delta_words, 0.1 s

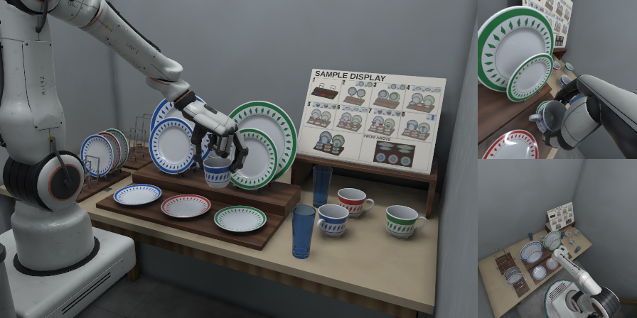R -54 430 1100, 2 100 0, 100 -2 -8, 71, tips 22 17 177, 34 109 178, 9 109 178, -14 61 79, -31 59 72. Base. Camera 1367, 0 35 94, 100 -1 0

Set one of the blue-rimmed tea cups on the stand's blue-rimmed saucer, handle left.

R left 51 down 11 away 22 ccw 7 tipleft 1 close 15t501517499i500492499m500492499r500500500l501499500
